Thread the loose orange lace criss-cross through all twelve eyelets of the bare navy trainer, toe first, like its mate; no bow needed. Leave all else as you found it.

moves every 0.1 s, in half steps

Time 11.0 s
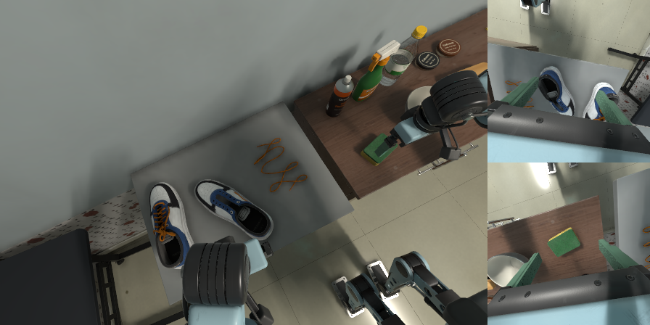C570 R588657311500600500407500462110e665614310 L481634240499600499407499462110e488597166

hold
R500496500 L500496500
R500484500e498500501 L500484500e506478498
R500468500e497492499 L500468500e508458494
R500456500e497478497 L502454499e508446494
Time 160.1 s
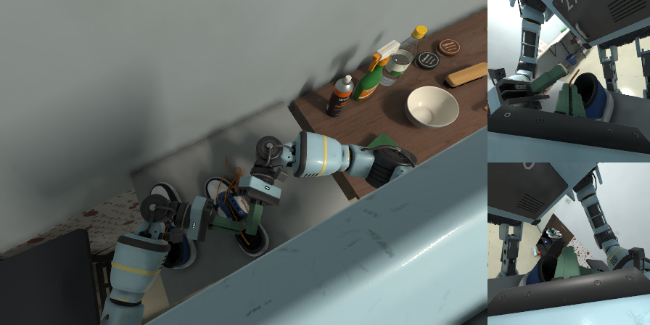C570 R487647255476502403434426515000e577650294 L480656259595523477468573439003e415639195

R507502522519512472500 L473458513479478489500e479490476
R505500516520514470500 L469456513478474486500e476490472
R506498514520514470500 L468458515478474486500
R506496514520514470500 L465460516478474486500
R506494514520514470500 L464464513478474486500
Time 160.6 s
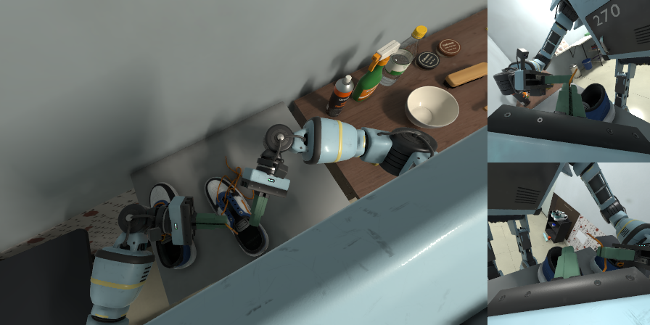C570 R489647260469525408419442512000e583640301 L473645262599511495489563423003e410637187

R506494514517514471500 L463468510477474488500
R504494513517514471500 L463472510477474488500
R505494512520514470500 L463474510478474486500
R505492512520514470500e501448521 L461474509480474487500
R506492510520514470500 L456472511480474487500
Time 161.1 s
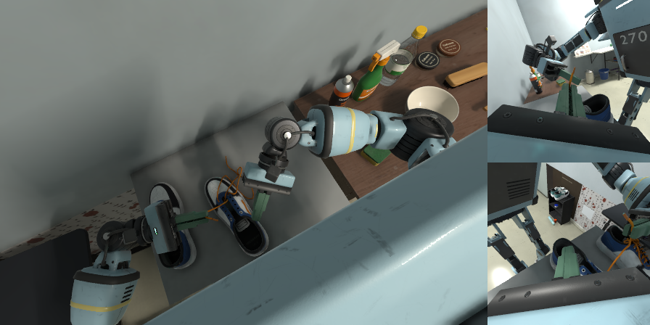C570 R490646263468552421407467516000e585628306 L462637265598500521519543412003e405635177

R506494510520514470500 L451466513478474486500
R505496507520514470500 L444460516477474488500
R505494507520514470500 L437446522479474489500
R504496506517514471500 L430436527480474487500
R504500506517514471500 L428430526480476487500e479456485
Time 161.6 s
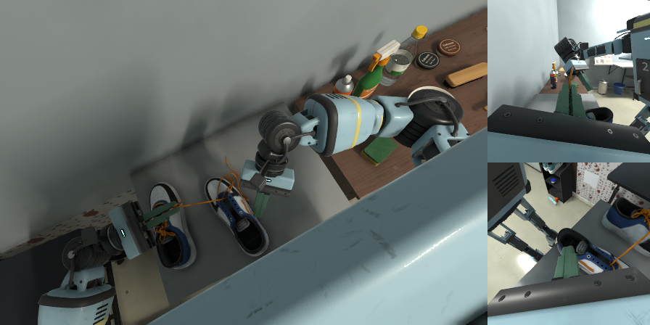C570 R492644265476573436404490525000e581617309 L447624271589496545544522413003e401629169

R504500506518518473500 L426424521480478487500
R501500503515524480500 L431420512482480491500
R497500501509530487500 L434416506484480492500
R495502502506536492500 L443424502486484493500
R490502502507538495500 L455438499489488495500
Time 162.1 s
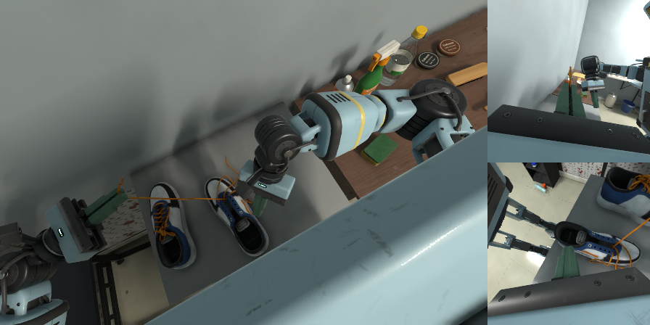C570 R492645266477583449410502544000e579611311 L430605274580496560560505420003e396617165

R489502499507538495500e505478503 L474460498495492497500
R490502497505536494500 L488482498
R490502497505536494500
R489502499507538495500
R488502498507538495500
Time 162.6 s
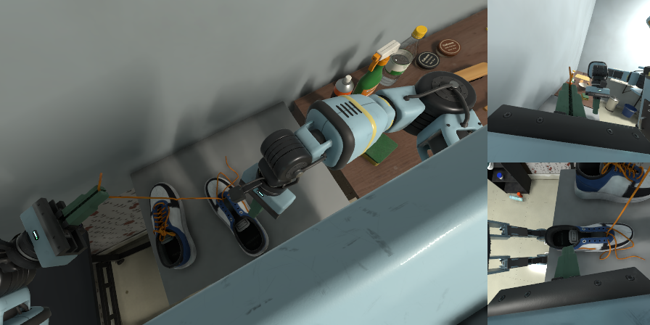C570 R489645266466588467433502575000e579607311 L425598273577497564564501423003e395614163

R488502496505538494500
R488502496505538494500
R490502497507536495500
R491504495505536498500
R488502496504536506500
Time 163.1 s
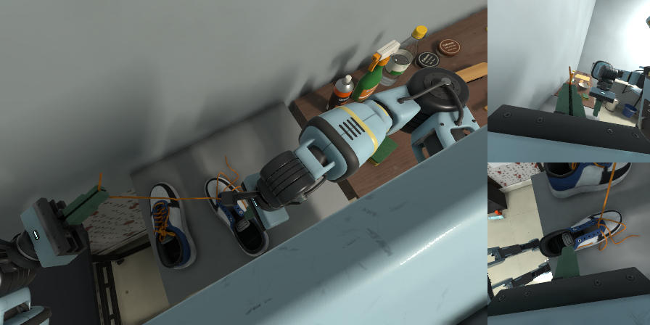C570 R486646265461591484463500593000e574604311 L425598273577497564564501423003e395614163

R488502496501536512500
R488502496500536513500
R487502495502536514500
R487504495502536514500e483508498
R487506495502536514500
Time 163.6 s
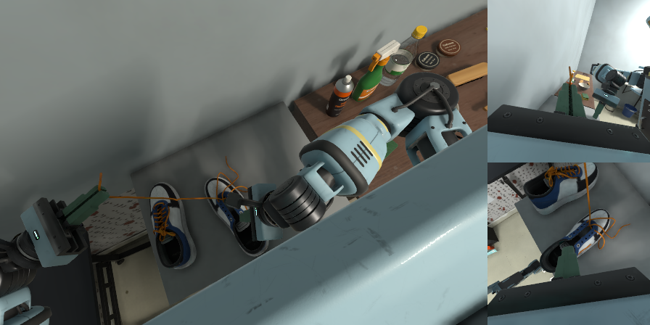C570 R482647264448585501496496600000e572607311 L425598273577497564564501423003e395614163

R488504498502536514500
R488506496500536513500
R491510495500536513500
R491512495502538514500
R490512497503538513500
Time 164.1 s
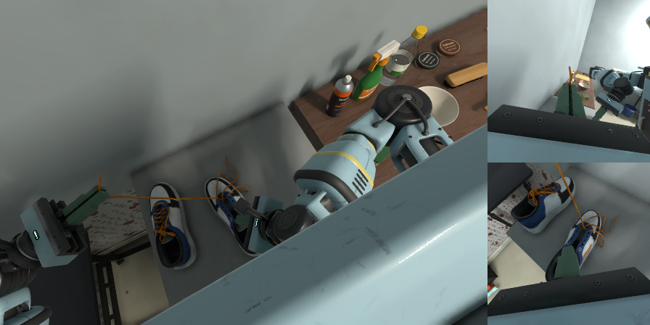C570 R479649263441578521530497595000e564613309 L425598273577497564564501423003e395614163

R490512497503536513500
R495516497502534514500e462526483
R503530495501528512500
R512556490
R514556491
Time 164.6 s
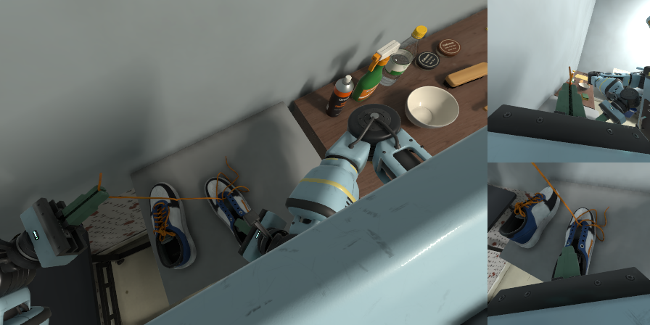C570 R479654262441572537553501585000e556623305 L425598273577497564564501423003e395614163

R509530496
hold
L500500500
hold
hold
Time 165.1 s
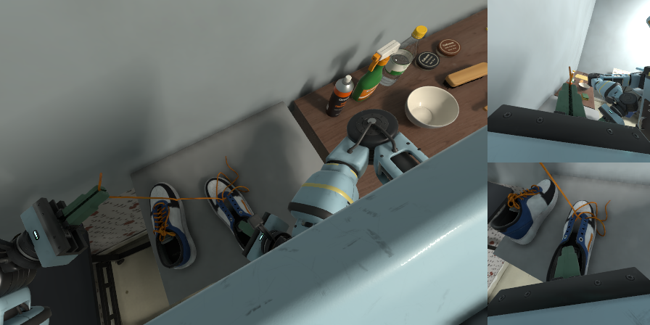C570 R480660261441572537553501585000e557625304 L425598273577497564564501423003e395614163

hold
L498496499
L486478497
L473456495
L468444492
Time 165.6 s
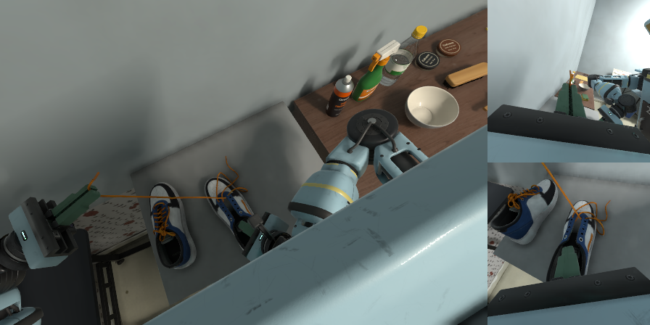C570 R480660261441572537553501585000e557625304 L423595273577497564564501423003e395612164

L466442492e496468507
L465444493e497466510
L469448495
L481468497
hold
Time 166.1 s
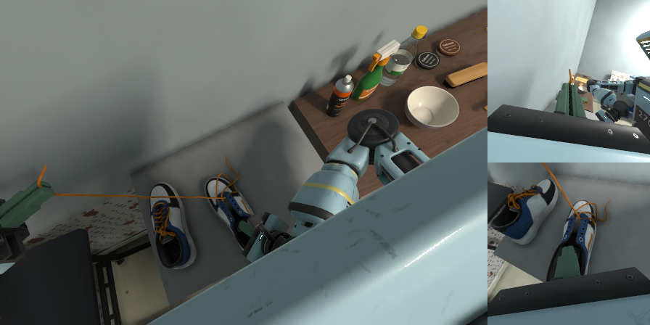C570 R480660261441572537553500585000e557625304 L414580272577497564564501423003e394605166

hold
hold
hold
hold
hold
